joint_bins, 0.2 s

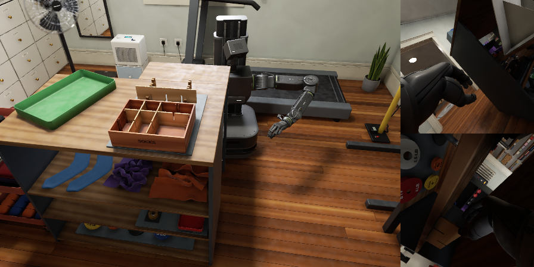R joints 20 23 17 71 -55 -36 -15, 544 -635 53, -7 -99 -14, 100 -7 1, 20, tips 12 23 105, 20 55 105, 6 56 105, -8 34 56, -18 33 50. L joints 120 77 -132 118 30 12 58, 516 200 233, 46 -53 -71, -47 53 -70, 20, tips 13 -23 104, 19 -55 106, 6 -55 105, -8 -34 55, -18 -33 50. Torso joints 156. Base. Camera 1778 -185 1320, -77 -2 -64, 0 100 -2

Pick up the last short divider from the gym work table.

129 133 130 122 130 134 130 64 128 128 128 128 128 128 128 128 128 128 128 128 128 128 128 128 128 128 128 128 128 128 63 128 128 128 128 128 128 128 128 128 128 128 128 128 128 128 128 128 128 128
